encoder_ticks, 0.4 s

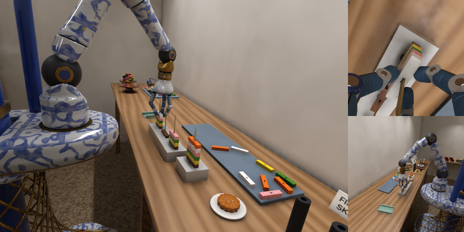R joints -14 22 3 119 0 43 17, 421 116 108, -6 0 -100, 100 0 -6, 22, tips 0 -19 147, 16 10 146, -16 10 146. Torso joints 527. Base. Camera 168 -730 383, 34 89 -31, 94 -33 7
1885,2299,2083,3397,2048,2533,2241,22,0,-19,147,16,10,146,-16,10,146,527,0,0,2048

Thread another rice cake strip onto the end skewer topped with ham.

1887,2265,2086,3384,2049,2581,2236,35,0,-26,146,21,12,146,-22,13,146,527,0,0,2048
